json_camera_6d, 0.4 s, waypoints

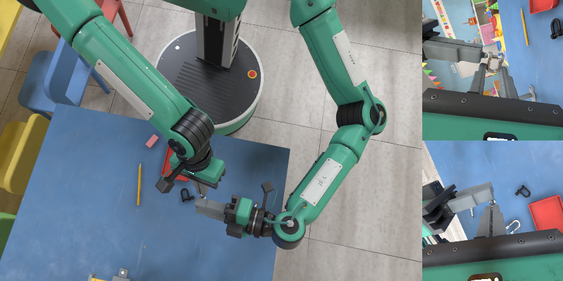R -21 116 743, 9 63 77, -88 -31 35, 2. L -25 159 751, -95 -21 24, 5 64 76, 23. Camera 1727, 1 -27 -96
{"right": {"position": [-0.021, 0.116, 0.743], "rotation": [-0.461, 0.714, -0.527, -0.883, -0.311, 0.350], "gripper": 0.002}, "left": {"position": [-0.025, 0.159, 0.751], "rotation": [0.318, -0.735, 0.599, 0.053, 0.645, 0.763], "gripper": 0.023}}

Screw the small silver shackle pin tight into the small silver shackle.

{"right": {"position": [-0.021, 0.116, 0.742], "rotation": [-0.291, 0.761, -0.580, -0.953, -0.175, 0.249], "gripper": 0.016}, "left": {"position": [-0.025, 0.158, 0.751], "rotation": [0.322, -0.732, 0.601, 0.044, 0.645, 0.763], "gripper": 0.000}}
